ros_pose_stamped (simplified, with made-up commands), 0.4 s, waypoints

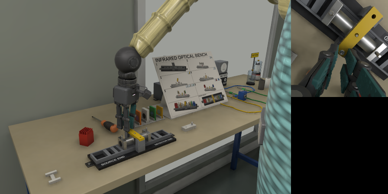R 616 -342 80, 7 -1 -100, 8 100 0, 16. Camera 213 299 433, 43 -85 -32, -89 -45 0
pose: {position: {x: 0.6161, y: -0.3422, z: 0.0795}, orientation: {x: 0.041, y: 0.999, z: -0.002, w: 0.036}}
gripper: {position: 0.0162}

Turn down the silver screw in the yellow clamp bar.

pose: {position: {x: 0.6163, y: -0.3429, z: 0.0791}, orientation: {x: 0.048, y: 0.998, z: -0.002, w: 0.036}}
gripper: {position: 0.0062}
